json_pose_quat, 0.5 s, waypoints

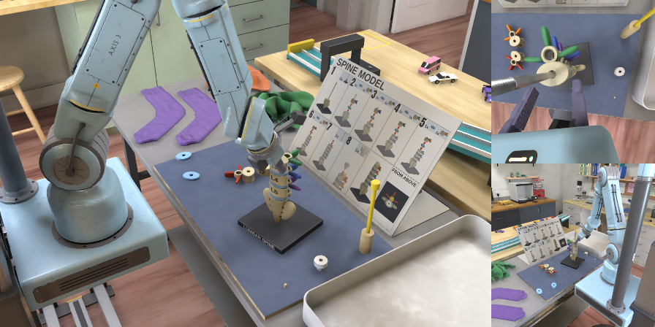R 449 -117 219, 50 13 -86, 26 -97 0, 57. Base. Camera -48 -874 871, 39 72 -58, 87 -49 -2
{"arm": {"position": [0.449, -0.117, 0.219], "rotation": [0.035, -0.955, -0.126, -0.267], "gripper": 0.057}, "base": [0.000, 0.000, 0.000]}

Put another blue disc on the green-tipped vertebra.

{"arm": {"position": [0.412, -0.063, 0.259], "rotation": [0.089, -0.906, -0.329, -0.251]}}
